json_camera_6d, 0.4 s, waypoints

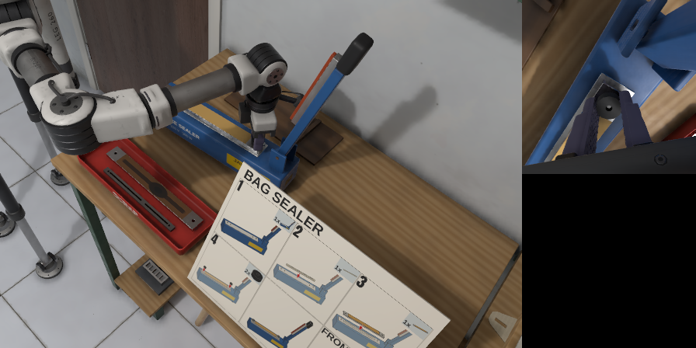R -9 -78 1068, -8 58 81, 19 81 -56, 23. Base. Camera 1725, 9 -59 -81
{"arm": {"position": [-0.009, -0.078, 1.068], "rotation": [0.979, -0.102, 0.176, 0.185, 0.806, -0.562], "gripper": 0.023}, "base": [0.000, 0.000, 0.000]}

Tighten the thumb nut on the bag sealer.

{"arm": {"position": [-0.009, -0.078, 1.068], "rotation": [0.953, 0.284, -0.109, -0.293, 0.759, -0.582], "gripper": 0.000}, "base": [0.000, 0.000, 0.000]}
